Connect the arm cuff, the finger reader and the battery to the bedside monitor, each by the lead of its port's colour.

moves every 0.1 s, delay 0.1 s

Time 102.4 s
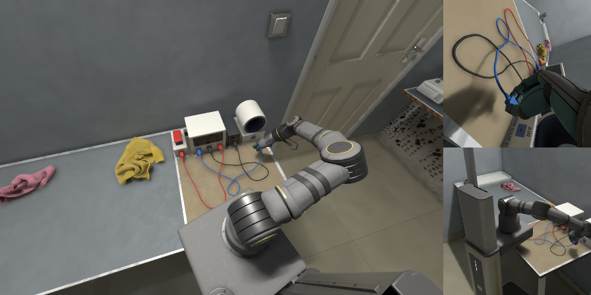C554 R547678379490595531404500471013t513525604i518550605m503551605e575593308 E470554

R499502503
R498505507500501500500
R497509514
R496511518500502499500
R495509519500502499500
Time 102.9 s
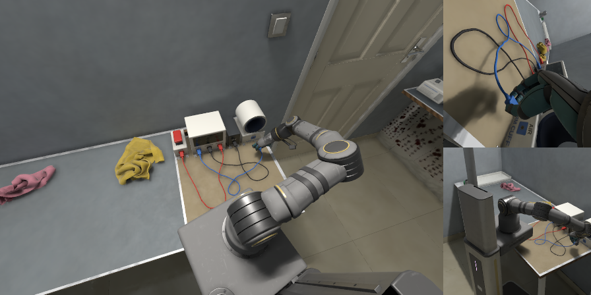C554 R547680382491595531404500472013t513525604i518550605m503551605e574595310 E470554

R496506516
R497503511500501500500
R498501507
R499500504
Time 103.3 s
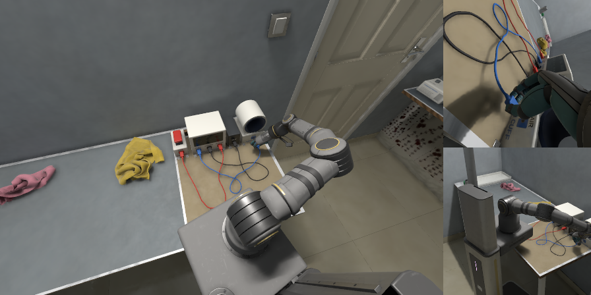C554 R546683387492595531404500473013t513525604i518550605m503551605e572598315 E470554

hold
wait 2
R499499501
R498499502
R498499504
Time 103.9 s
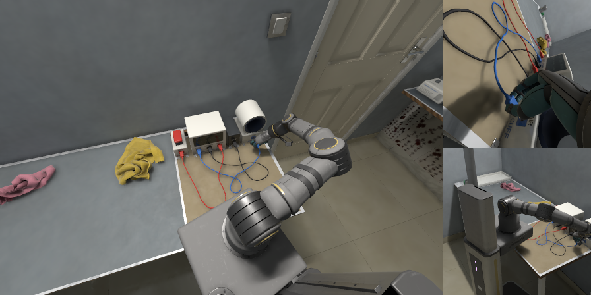C554 R546683388492595531404500473013t513525604i518550605m503551605e572599315 E470554

R498499506
R498499507
R498500508
R497500508
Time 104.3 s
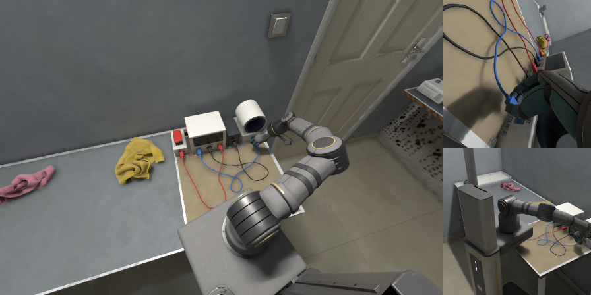C554 R545682390492595531404500473013t513525604i518550605m503551605e571599317 E470554

R497500508
R498499506
Rt500513496i500491497
Rt500515495i499490496m500495498
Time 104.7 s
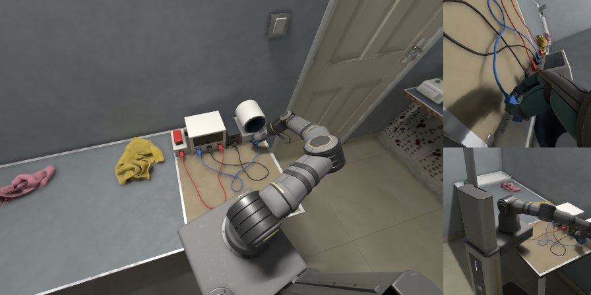C554 R544682392492595531404500473013t514525604i518550606m503551605e570600319 E470554

Rt500516495i499489496
hold
Rt500521492i499486494m500493497
Rt503535482i498477488m501488494
Rt505543471i498470481m501484491
R499500503t505543471i497470481
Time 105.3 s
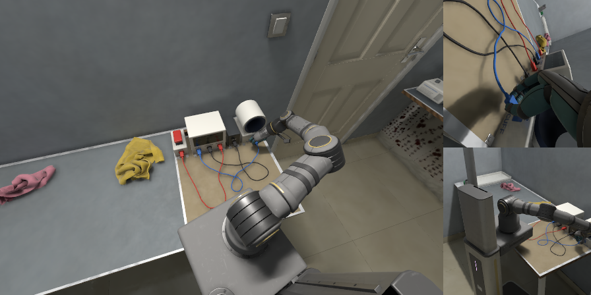C554 R544682392492595531404500473012t514525604i518550605m503550605e569600319 E470554

R499500504t505544471i497469481m500482491
R499500505
R500500507
R500500508
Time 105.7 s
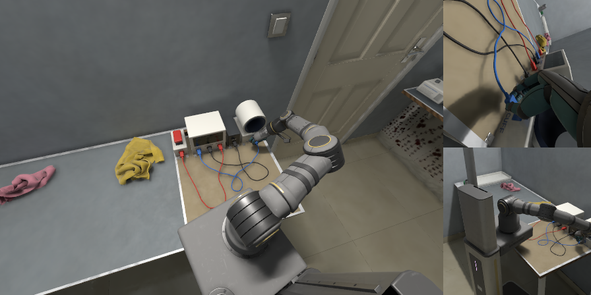C554 R544682393492595531404500473011t513526604i518550605m505550605e569600319 E470554

R500500508
R500500510
R500501512
R500501514
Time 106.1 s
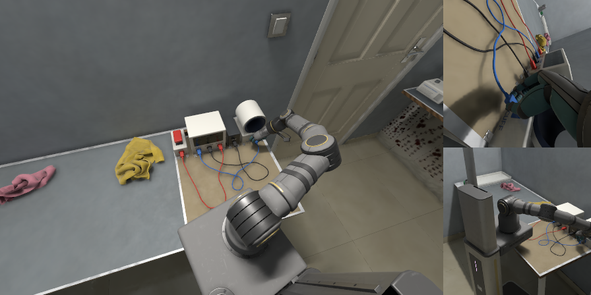C554 R545682394491595531404500473011t514527604i519550605m505551605e568602321 E470554

R500501516t506543470i497468480
R501501516
R501501515
hold
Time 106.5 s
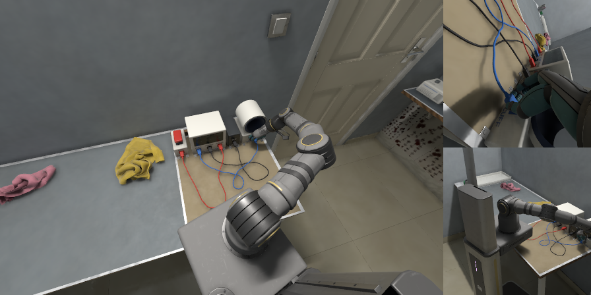C554 R544682397491595530404500472011t514528603i519551605m505551606e567603324 E470554

hold
hold
R501501508t504540474i497468481m499481490
R500501504t503534480i497472485m499483492
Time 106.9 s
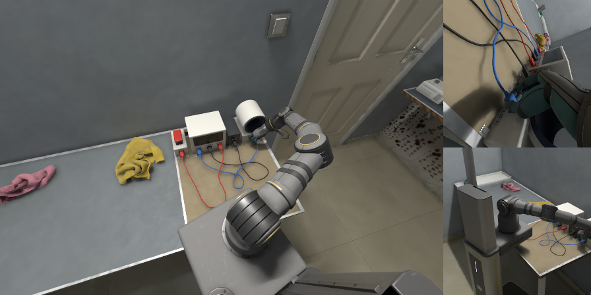C554 R544682398491595530404499472011t516528603i519551606m505552606e566604325 E470554

R500500502t501529486i497476489m499486494
R499500499t501525489i498479491m498488495
R500500499t501522491i498481492m500489495
Rt501517494i499487495m500492497
